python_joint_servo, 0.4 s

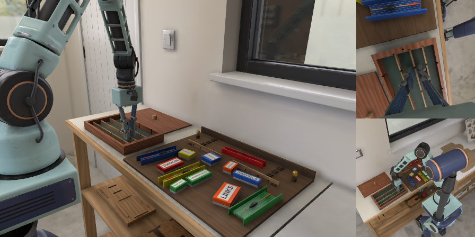R joints -15 32 20 114 -19 37 -44, 408 229 42, 0 -1 -100, -100 -4 0, 14. Torso joints 343. Base. Camera -46 -588 433, 61 72 -34, 76 -65 1
arm.servo_j([-0.255, 0.566, 0.358, 1.994, -0.334, 0.641, -0.774])
arm.gripper.move(0.014)
torso.move(0.343)
base.move(0.000, 0.000, 0.000)

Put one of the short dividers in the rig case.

arm.servo_j([-0.188, 0.485, 0.397, 1.988, -0.286, 0.724, -0.845])
